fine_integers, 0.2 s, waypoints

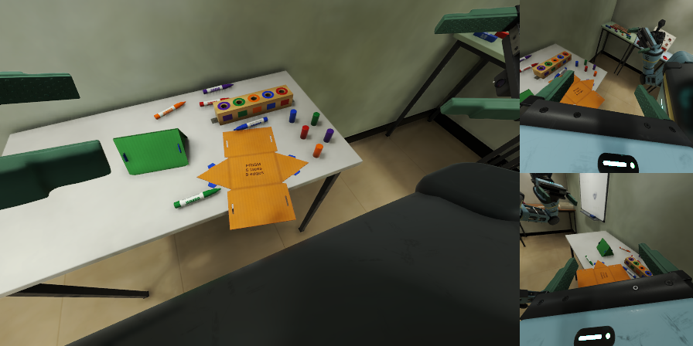R 337 -340 339, 54 83 -12, 81 -48 34, 110. L 356 61 372, 25 -92 -31, -95 -30 12, 110. Base. Camera 200 -26 469, 50 -20 -84, -38 -93 0
33725,-34034,33909,-16226,-12889,-17481,11000,35612,6085,37174,17147,-11536,11287,11000,0,0,0

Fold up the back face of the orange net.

33725,-34034,33909,-16226,-12889,-17481,11000,35612,6085,37174,17147,-11536,11287,11000,0,0,0
